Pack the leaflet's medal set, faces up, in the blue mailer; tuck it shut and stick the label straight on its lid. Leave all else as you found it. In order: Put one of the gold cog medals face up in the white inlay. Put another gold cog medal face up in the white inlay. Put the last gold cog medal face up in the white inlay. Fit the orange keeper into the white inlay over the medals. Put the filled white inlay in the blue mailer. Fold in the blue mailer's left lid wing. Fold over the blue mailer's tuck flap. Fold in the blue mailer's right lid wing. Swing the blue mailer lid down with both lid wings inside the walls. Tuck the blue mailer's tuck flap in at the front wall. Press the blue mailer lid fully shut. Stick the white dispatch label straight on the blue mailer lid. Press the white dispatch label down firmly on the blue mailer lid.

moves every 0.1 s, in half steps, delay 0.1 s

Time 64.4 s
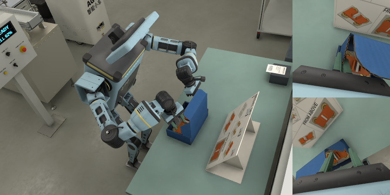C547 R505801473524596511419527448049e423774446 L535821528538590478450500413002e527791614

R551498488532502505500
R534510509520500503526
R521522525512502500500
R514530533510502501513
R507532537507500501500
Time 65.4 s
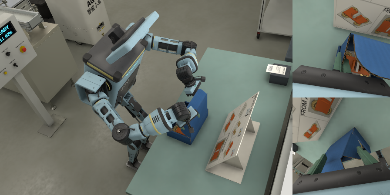C547 R516809485521591536417536457095e431781451 L535821528538590478450500413002e527791614

R507500530
hold
hold
R500500504500500500497 L499498498502502499510
L503496496502514499508
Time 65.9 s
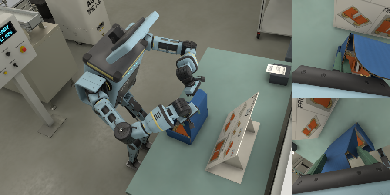C547 R517809490521591536417536458095e433781452 L535821528538590478450500413003e527791614

R497500504502502499500 L502494495500526500511
L497494495500532500500
L492494493500540500518
L488494495500550500500
L487492498500560500507
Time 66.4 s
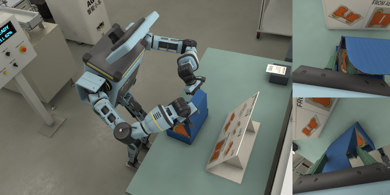C547 R517809490521591537416536459093e432781452 L534819527531590468427500432029e528790619

L484488500497566499500
L485488501497566499500
L489488504498566501500
L492490507498566501500
R495500503499498498500 L491492512498566501500
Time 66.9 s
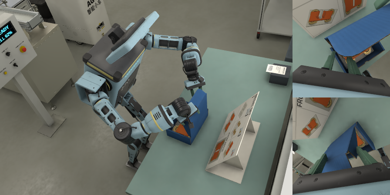C547 R517809490521591537416536459092e432781452 L531817528507589455401500486036e529789627

R486504508497496495496 L489496517498566501497
R477508513495494491500 L485502522498566501500
R470512516495492491496 L481508524498564501489
R467516518492490490500 L482514521498552501500
R467520518492490489497 L483520519498536501486
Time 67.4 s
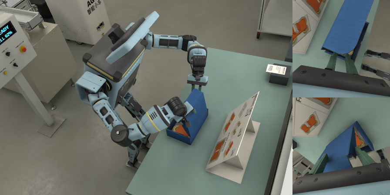C547 R511811493526590534421540453086e426784448 L527817533479588458411500545022e529790630

R467524518492490489500 L484526513500520500500
R468526517492488490500 L486530508502506499492
R468532520491488491500 L488534507
R470532521490488490500 L486536508500500500500
R474536519491488491500 L487538509
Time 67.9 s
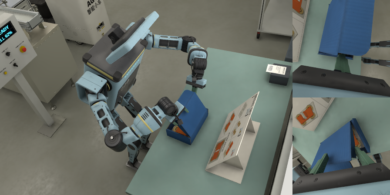C547 R503817498534589530431545443084e417788445 L523824536474588461417500556000e528795633

R476538518491488491503 L487540509
R480538518491490491500 L489540506
R485534515492492490500 L491536505
R490528510494492494500 L495528503
R494520506492492498504 L496520505500498500500
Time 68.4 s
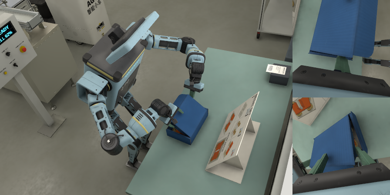C547 R497826502540588526441546434087e412792444 L520834539474588461417501556000e526799636

R501508497480482504500 L494500519500494500500
R508498489465470510511 L491476537498488501500
R516490484454460512500e562458516 L480448547496478500500
R523490480454452507500 L465428549494468501500
R541498484471440498500 L449416537494458501500e501464552
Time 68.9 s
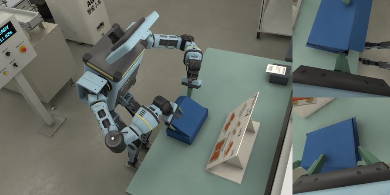C547 R499826500531595509460521411103e423785447 L516827547479587456411502545000e526796648

R558510493493428488500 L438420516492452502500e505464522
R564518501508424486500 L434450472492452502500
R561520507518430490503 L436486430492452502500
R557524512523438496500 L437506409492452502500
R549526514528448501505 L438514408492454502500
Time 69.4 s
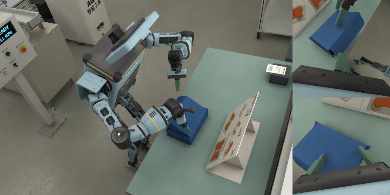C547 R514830500527591531525524406106e430790452 L499814541501583445400502502000e528794634

R533526514532468505500 L451516420492464502500
R518524513533486507496 L466520434494476501500
R508516510523498505500 L481524449498486501500
R501508506511504503500 L492524461
L499514478
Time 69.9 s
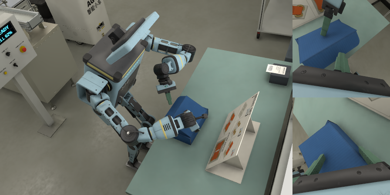C547 R520835503514580558541549423106e436796458 L489820522514581443403500477000e524800612

hold
hold
R500502500
hold
hold
L502520499
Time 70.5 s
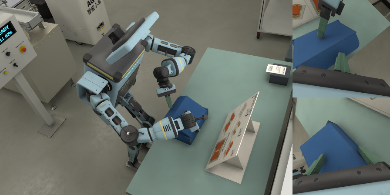C547 R520835503514580559540550423106e436796458 L489821521514581443403500477000e524800612

L505536497
L512536493
L519522489
L521512488
L521506488
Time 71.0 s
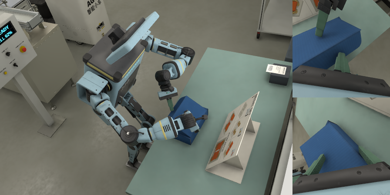C547 R520835503515580559540549423106e436796458 L492828519513581443403500478000e523804614

L521502488
L519500489
R498504501498500501500 L518498490
L514500492
R496508502495498498500 L511508494
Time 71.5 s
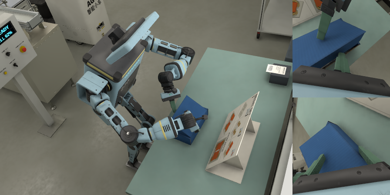C547 R520834503515580559539550423106e435796458 L495828517513581443402500478000e523803614

R496510502489496497500 L507516496
R495510503486494496500 L505522497
R495510503486494496500 L505524497e498506508
R496512502486494496500 L504526500e498506508
R496510502486494496500 L501524502
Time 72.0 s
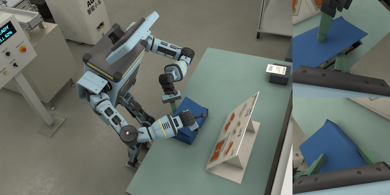C547 R520836504516584552543541420106e435794457 L495833517513581443402500478000e522805615

R496510502486496496500 L499520503
R498508501488496495500 L499510503
L500504500
hold
hold
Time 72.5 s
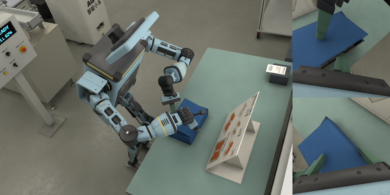C547 R519837504518587545547533418106e435794457 L494837518513581443403500478000e522807616

R497506499496500500500 L498490513
R497508499495500498500 L494482531
R498512501489498497500 L509472550
R498514501484496495497 L527468561
R498510501480496493497 L547466565
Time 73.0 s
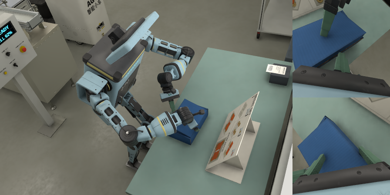C547 R519838504519589541548528417106e435793457 L494833526514581443403500477000e524805624

R497512499479498491500 L562466567
R499512498482498492500 L563468561e510462586
R499512498484498493500 L557472553e505464575
R499508498488500495500 L543480540e500474557
R499506498494500497500 L528486526
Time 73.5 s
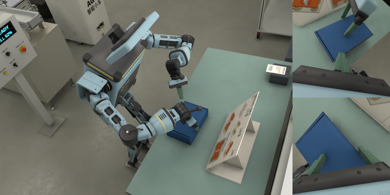C547 R519840505525593527551511415103e435792456 L510824542514581443403500477000e526796646

R499506498496500497500 L513494511
hold
R499504498
hold
R499500498
R501482497
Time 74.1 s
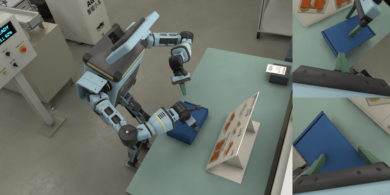C547 R519840504526593526551509414103e434792456 L512823544514581443403500477000e526795648

R503458496 L500500500
R505430497
R506418499
R506428499
R502450499
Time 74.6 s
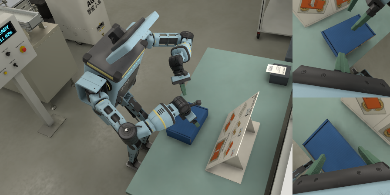C547 R520825504526593525551508414103e436784455 L512823544514581443403500477000e526795648

R500476500
hold
hold
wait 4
R501502497
hold
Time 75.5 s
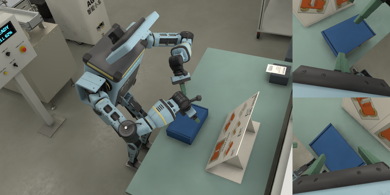C547 R520821503526593525551509414103e437783455 L512823544514581443403500477000e526795648

R500500500
hold
B500501499
B498505496
R500500500 B496510491
B495516485
B494521481
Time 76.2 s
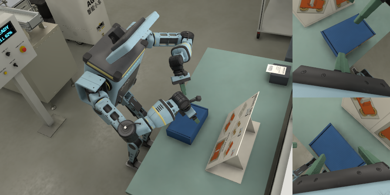C547 R519821504527593524549509413103e434783459 L512823545513581443402500479000e529795649

B493526477
B491530474
L501500502 B490532471
B490534469
B490535468
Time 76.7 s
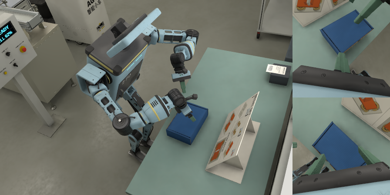C547 R514820509529593522540509409103e425783473 L512823551507581442401500489000e539795652

B490536469
B490535469
B490533470
B491531472
B492528475
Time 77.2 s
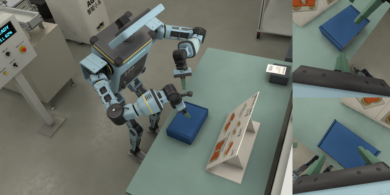C547 R510820516531593518529508405103e417783490 L513823558500581441400500501000e551795655

B493524479
B494519483
B496514487
B497509492
hold
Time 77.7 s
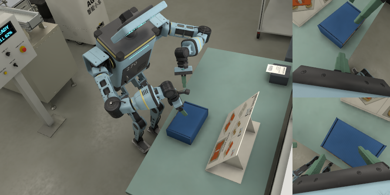C547 R508820520532593516523508403103e414783500 L513823561496581441400500508000e558795656

hold
hold
hold
hold
hold
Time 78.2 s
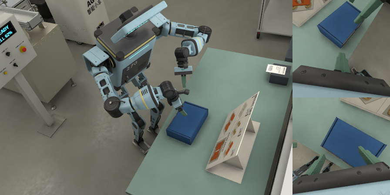C547 R508821520532593516522509403103e414783500 L513823561496581441400500508000e558795656

L521500507501500496510
L547502514504500490509
L577504524505502483500
L597504532507502479506
L610502536506502476500
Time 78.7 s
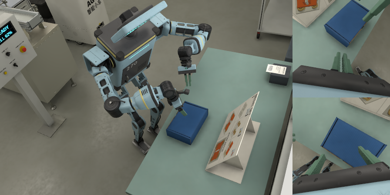C547 R508821520532593516522509403103e414783500 L526824565503583444401510509008e559792665

L615504535508500474511
L618504535508500474500e500474550
L615504535508502474506e498474545
L614502537508502474500
L617502537508500474505
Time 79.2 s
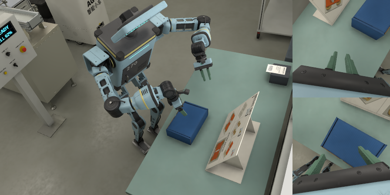C547 R508821520532593516522509403103e414783500 L558824574523583449406533511026e559786679

L617504537508500474500
L615504535508502474506
L615502535508502474500
L615500535508500474506
L613500535508500474500e499492510
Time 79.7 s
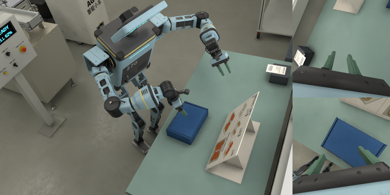C547 R508821520532593516522509403103e414783500 L591825584542579454417553516043e558784685

L613502535508500474506e499492507
L615500535508500474500
L614500534508502474506
L614502534508502474500
L611500534508502474505
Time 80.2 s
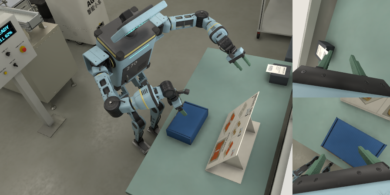C547 R508821520532593516522509403103e414783500 L623825593560569460432570521055e558784685

L607500533506500476500
L597500529505500477500
L574500521504500482500
L548498513503502489500
L523498505500500494500
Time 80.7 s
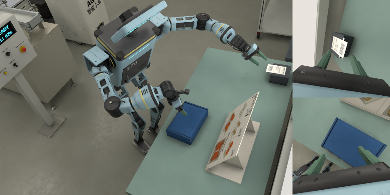C547 R508821520532593516522508403103e414783500 L648825601572558463448581526060e559786679

L506498500500500497503
L499502499
hold
hold
hold
L508514488499498501500
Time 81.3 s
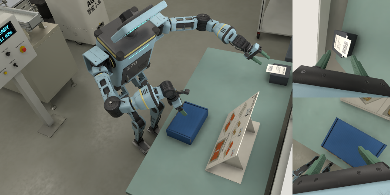C547 R508821520532593516522509403103e414783500 L650825602573557463449582527063e559786679

L518528478499496501500
L525530477500496500500
L528526482
L525522485
L521518490
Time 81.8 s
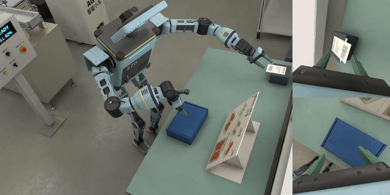C547 R508821520532593516522509403103e414783500 L656832597573558464448582525063e559790667

L514510494
hold
hold
L500500500500500500460
L500500500500500500460
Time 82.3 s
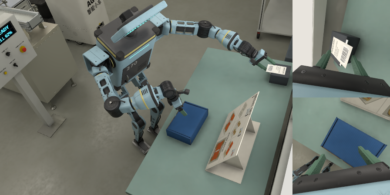C547 R508821520532593516522508403103e414783500 L658833595574557464448582525061e559790664

L500500500500500500460
L503498500499500499461
L506502497
hold
hold
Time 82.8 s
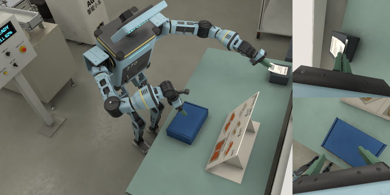C547 R508821520532593516522509403103e414783500 L659833595574557464448582524000e559790664

hold
hold
R486498486 L503490500
R468496470 L507476498
R449492452 L510462496
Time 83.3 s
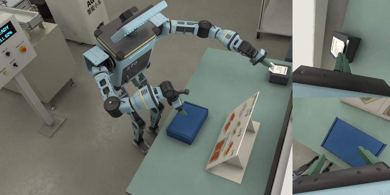C547 R506820518532593516522508403103e410783498 L659832595574557464448582525000e560789664

R433492439 L513462495
R425492431 L510460496
R422490426 L506454497
R420488427 L494442494e506468508
R420490427 L481436491
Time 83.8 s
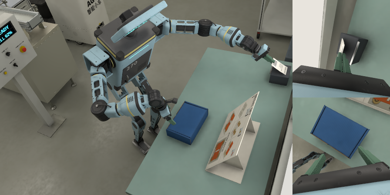C547 R487818500533593516522508403103e390782495 L661820594574557464448582525000e561783663

R423492430 L447454472
R433492437 L414484451500502500500
R449494452 L398500442
R467496468 L394504440500502500500
R484498485 L391504438
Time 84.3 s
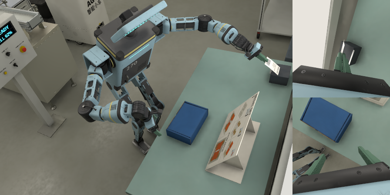C547 R469816484532593516523509403103e377780495 L641812583573557463449582525000e561782670

L391504438501502501500
L388504435501504501500
L390504436e501506467
L390506436500502500500e500506459
L391504438500502500500e499508452
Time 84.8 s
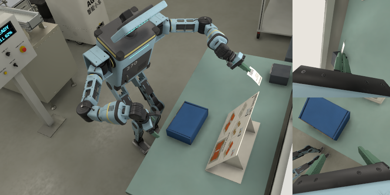C547 R468816483532593516523509403103e377780495 L610813567572557462449582527000e560784663

L388504438
L388502438500502500500
L388504438
L391504438501502501500
L391504438501502501500
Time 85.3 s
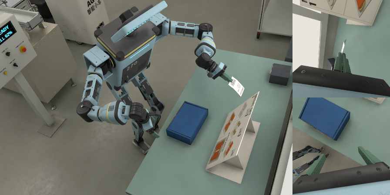C547 R468816483532593516523508403103e377780495 L579814550572557461450582528000e557788644

L390504439500502500500e475492416
L388502438500504500500e474460412
L391500438e467438407
L390502439500502500500e455438405
L390504439e444444405
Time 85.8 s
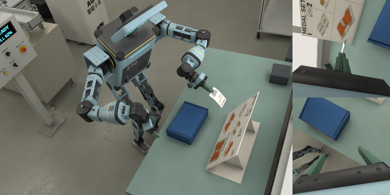C547 R468815483532593516523508403103e377780495 L548815533571558459450582529000e548778619

L388506438500502503500e433450408
L390502439500504503500e426468416
L392500442500504500500e422490423
L401504447e421490433
L424502458e432486449
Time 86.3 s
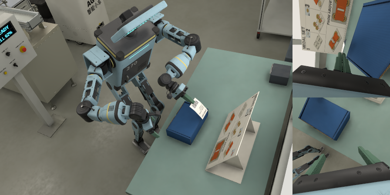C547 R468816483532593516523509403103e377781495 L518816517570558458451581531000e527770596

L448500473e454490470
L476502488
L493500496
hold
L500500500500502500500
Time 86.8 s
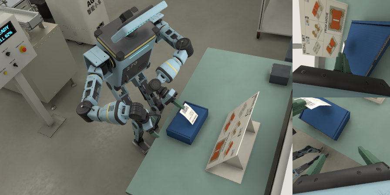C547 R468816483532593516523508403103e377781495 L509816512570558458451581530000e520769592

hold
L501502501
L502520504500502500500
L499538507
L495542509499502499500
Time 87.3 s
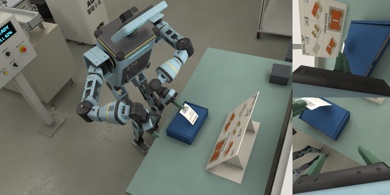C547 R468816483532593516523508403103e377781495 L509819513569558456451581531000e521771592

L489538509
L483534509
L482534510
L486534509
L490538507
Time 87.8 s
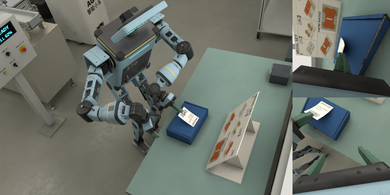C547 R468816483532593516523508403103e377781495 L505830515569557456452582531000e519777591

L493536504
L494534503
L496520502
L496506502500500503514
L497502500
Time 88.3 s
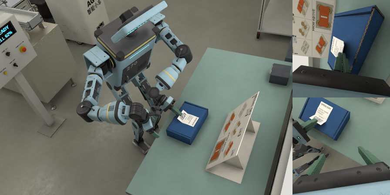C547 R468816483532593516523508403103e377781495 L504837516569557455452582531000e518781591

L500498500
L500496500500500500500
hold
L500500500
hold
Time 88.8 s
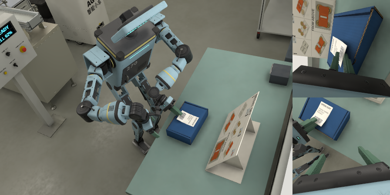C547 R468816483532593516523508403103e377781495 L504837516569558456451582531014e518780591

hold
hold
L487490507
L478480515500500500494
L486476509
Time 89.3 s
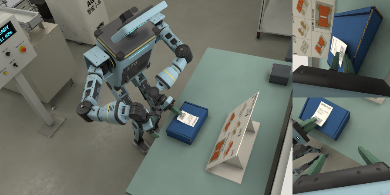C547 R468816483532593516523508403103e377781495 L502835517568558455451582531014e518779591

L507482496500500500493
L539492476
L566504460
L577510454
L574514454
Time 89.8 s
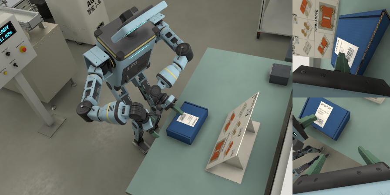C547 R468816483532593516523508403103e377781495 L511833512569558456451582531000e521778592

L556516465
L536520476
L517524488
L506526497
L501516499
